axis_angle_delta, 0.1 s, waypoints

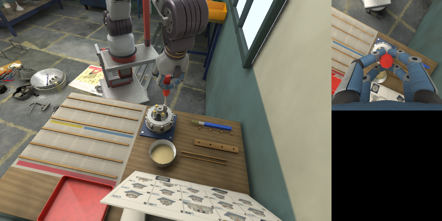R 839 34 256, -30 5 -95, 13 99 1, 3, tips 20 -9 144, 18 10 145, -18 4 143, -18 -6 144. Camera 1223 -175 626, -56 31 -77, 43 90 5

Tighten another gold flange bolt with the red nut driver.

position: -0.2 0.0 0.1; rotation: 0.02 0.08 -1.00 14.0; gripper: 0.0; thumb: -0.2 2.6 -1.7; index: 0.0 -4.0 -3.0; middle: 0.0 -3.5 -2.6; ring: 0.0 3.8 -2.9
